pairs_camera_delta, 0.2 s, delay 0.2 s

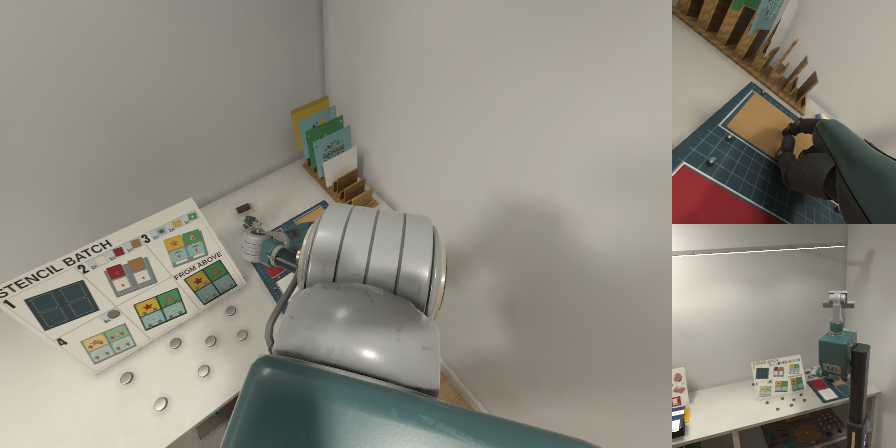R -95 58 902, 21 39 89, 78 -63 9, 0, tips 33 78 95, 29 110 121, 6 40 64, -10 37 59, -22 37 54. Base. Head -77 57. Camera 786, 0 -55 -84

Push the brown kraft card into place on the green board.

position x=-1 y=+1 z=+2 thumb thumb_x=+0 thumb_y=+0 thumb_z=+0 index index_x=+0 index_y=-1 index_z=+1 middle middle_x=+0 middle_y=+0 middle_z=+1 ring ring_x=+0 ring_y=+0 ring_z=+0 little little_x=+0 little_y=+0 little_z=+0 | base forward=+0 left=+0 turn_left=+0.0
